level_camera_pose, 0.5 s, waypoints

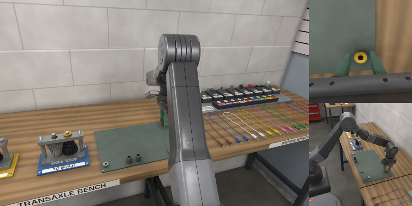R 80 537 878, 0 100 0, -35 0 94, 41. Base. Camera 564, 3 45 89, 100 -6 0
R520634470500600500465500594041 B500500500

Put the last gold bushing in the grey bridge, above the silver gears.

R520634470500600500465500594001
